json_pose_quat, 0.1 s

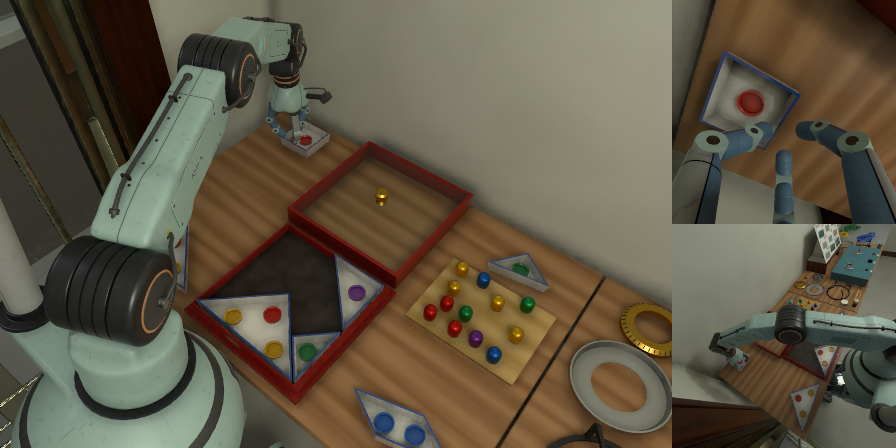R 591 307 63, 0 0 -100, -100 0 0, 28, tips 0 -22 147, 19 11 147, -19 11 147. Base. Camera -145 -466 920, 50 43 -75, 64 -77 -1
{"arm": {"position": [0.591, 0.307, 0.063], "rotation": [0.001, -0.708, 0.707, -0.001], "gripper": 0.028, "thumb": [0.000, -0.022, 0.147], "index": [0.019, 0.011, 0.147], "middle": [-0.019, 0.011, 0.147]}, "base": [0.000, 0.000, 0.000]}

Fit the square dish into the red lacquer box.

{"arm": {"position": [0.593, 0.307, 0.062], "thumb": [0.000, -0.022, 0.146]}}
